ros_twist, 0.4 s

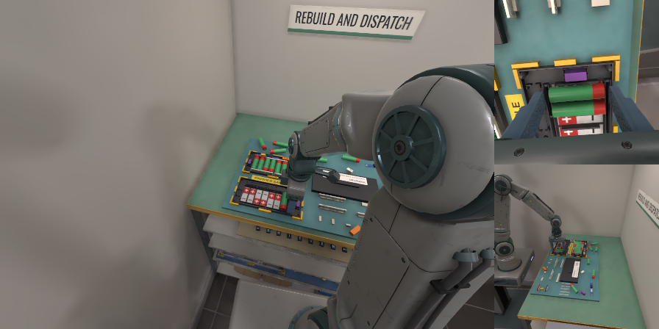R 400 94 42, 0 0 -100, -100 8 0, 72. Base. Camera 3 165 586, 69 13 -72, 18 -98 0

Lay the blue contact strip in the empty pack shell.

twist: {linear: {x: -0.008, y: -0.165, z: 0.049}, angular: {x: 0.25, y: -0.02, z: 0.00}}
gripper: {position: 0.038}
cmd_vel: {linear: {x: 0.000, y: 0.000}, angular: {z: 0.000}}
